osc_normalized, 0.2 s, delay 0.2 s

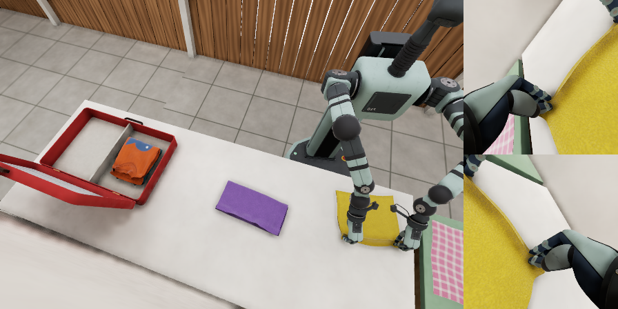R 641 -93 22, 5 1 -100, 99 9 5, 0, tips 15 31 105, 23 42 105, 4 41 106, -11 38 102. L 642 99 23, 6 -1 -100, -100 7 -6, 0, tips 13 -31 105, 21 -44 106, 5 -43 106, -11 -38 102. Base. Camera 886 -561 1082, -48 -6 -87, -12 99 0

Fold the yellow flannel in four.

[-0.078, 0.001, 0.111, 0.005, -0.037, 0.018, 0.99, 0.000, 0.000, 0.000, 0.000, 0.000, 0.000, 0.000, 0.000, 0.000, 0.000, 0.000, 0.000, -0.075, 0.000, 0.109, -0.010, -0.040, -0.001, 1.00, 0.000, 0.000, 0.000, 0.000, 0.000, 0.000, 0.000, 0.000, 0.000, 0.000, 0.000, 0.000, 0.000, 0.000, 0.000]
